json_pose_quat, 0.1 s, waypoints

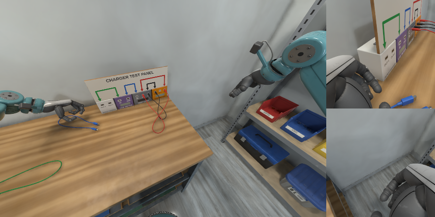R 532 -274 202, -7 57 -82, 76 -51 -42, 11, tips 17 28 106, 17 65 108, 7 43 74. L 544 424 64, -16 -55 -82, -96 28 0, 10, tips 18 -29 107, 18 -65 108, 6 -44 74. Base. Head 0 43. Camera 169 0 473, 73 0 -68, 0 -100 0
{"right": {"position": [0.532, -0.274, 0.202], "rotation": [0.287, -0.862, -0.406, -0.097], "gripper": 0.011, "thumb": [0.017, 0.028, 0.106], "index": [0.017, 0.065, 0.108], "middle": [0.007, 0.043, 0.074]}, "left": {"position": [0.544, 0.424, 0.064], "rotation": [0.239, 0.570, -0.765, 0.180], "gripper": 0.010, "thumb": [0.018, -0.029, 0.107], "index": [0.018, -0.065, 0.108], "middle": [0.006, -0.044, 0.074]}, "base": [0.000, 0.000, 0.000], "head": [0.000, 0.750]}

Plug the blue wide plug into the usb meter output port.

{"right": {"position": [0.531, -0.274, 0.202], "rotation": [0.287, -0.864, -0.400, -0.099], "gripper": 0.012, "thumb": [0.017, 0.028, 0.107], "index": [0.017, 0.066, 0.108]}, "left": {"position": [0.547, 0.392, 0.036], "rotation": [0.237, 0.572, -0.764, 0.182], "middle": [0.006, -0.043, 0.073]}, "head": [0.008, 0.749]}
